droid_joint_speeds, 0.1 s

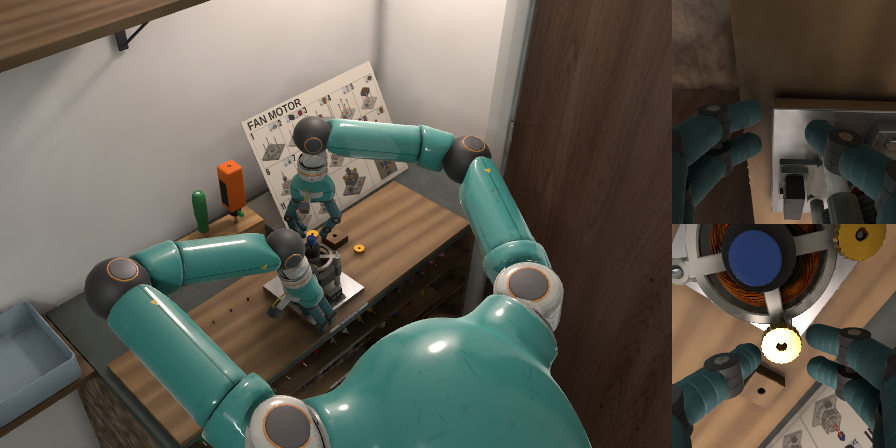R joints 121 55 -70 88 100 -98 13, 555 -113 134, 3 2 -100, 67 74 3, 28, tips 0 -23 145, 12 21 146, -12 22 147. L joints 132 50 -94 118 -84 57 105, 423 -29 42, 8 -27 -96, 98 19 2, 26, tips 0 22 145, 12 -21 146, -12 -22 146. Torso joints 366. Base. Camera -371 440 1046, 64 -42 -64, -56 -83 -1

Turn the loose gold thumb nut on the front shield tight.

[0.07, -0.19, 0.03, 0.12, 0.06, -0.06, 0.34, 0.78, 0.000, 0.000, 0.000, 0.000, 0.000, 0.000, 0.000, 0.000, 0.000, 0.01, 0.00, 0.00, 0.02, -0.01, 0.00, 0.02, 0.73, 0.000, 0.000, 0.000, 0.000, 0.000, 0.000, 0.000, 0.000, 0.000, 0.000, 0.000, 0.000, 0.00]
